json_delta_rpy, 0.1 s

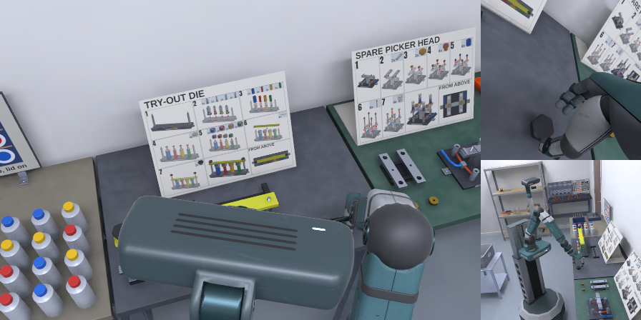R 542 150 56, 0 -1 -100, 96 28 0, 52, tips 15 13 124, 21 80 126, 4 80 125. Base. Camera -201 78 1166, 56 30 -77, 46 -89 -1

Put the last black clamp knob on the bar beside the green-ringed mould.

{"arm": {"position": {"x": -0.9, "y": 1.5, "z": -6.7}, "rotation": {"roll": 0.0, "pitch": 0.0, "yaw": 0.2}, "grip": 0.53, "thumb": {"thumb_x": -0.5, "thumb_y": 1.6, "thumb_z": 0.1}}}
